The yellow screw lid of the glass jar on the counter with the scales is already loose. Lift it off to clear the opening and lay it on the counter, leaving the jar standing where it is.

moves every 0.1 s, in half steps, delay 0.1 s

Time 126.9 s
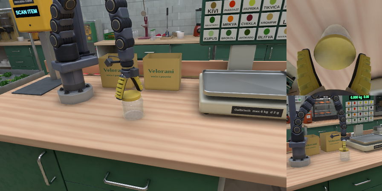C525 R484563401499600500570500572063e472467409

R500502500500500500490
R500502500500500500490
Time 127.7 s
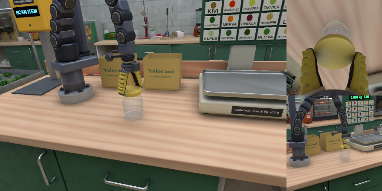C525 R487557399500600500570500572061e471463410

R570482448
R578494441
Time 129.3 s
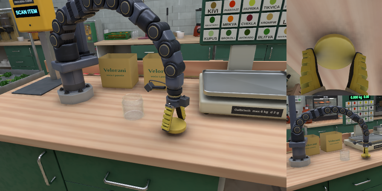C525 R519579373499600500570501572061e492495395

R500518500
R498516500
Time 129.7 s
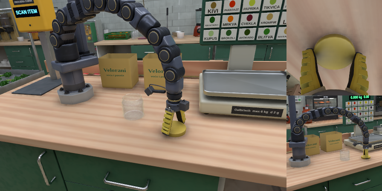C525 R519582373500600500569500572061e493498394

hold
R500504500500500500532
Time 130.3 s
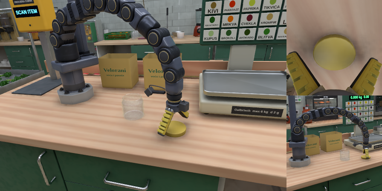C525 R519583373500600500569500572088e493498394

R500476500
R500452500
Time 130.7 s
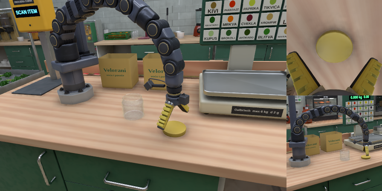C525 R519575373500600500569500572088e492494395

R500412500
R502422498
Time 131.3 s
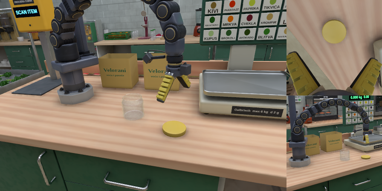C525 R520555373500600500570500572088e488477397

hold
hold
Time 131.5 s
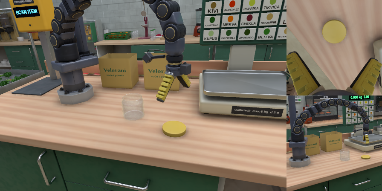C525 R520555373500600500570500572088e488477397

hold
hold
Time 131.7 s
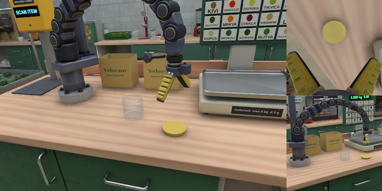C525 R520555373500600500570500572088e488477397

hold
hold
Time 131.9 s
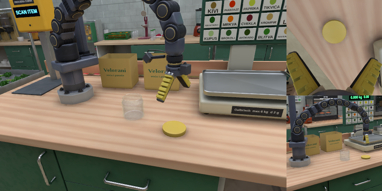C525 R520555373500600500570500572088e488477397

hold
hold
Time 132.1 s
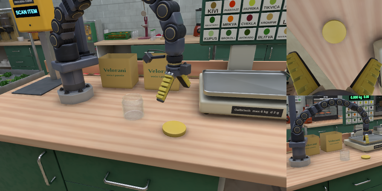C525 R520555373500600500570500572088e488477397

done
